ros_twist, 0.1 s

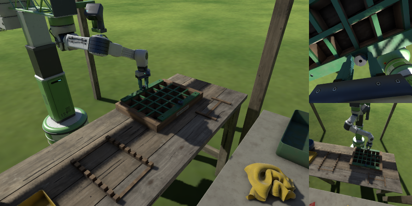R 694 294 84, 0 0 -100, -26 -97 0, 39. Base. Camera 1590 -637 748, -55 64 -53, 77 64 -2

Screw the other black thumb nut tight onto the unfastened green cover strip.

twist: {linear: {x: -0.003, y: -0.003, z: -0.004}, angular: {x: 0.00, y: 0.00, z: 1.99}}
gripper: {position: 0.039}
cmd_vel: {linear: {x: 0.000, y: 0.000}, angular: {z: 0.00}}
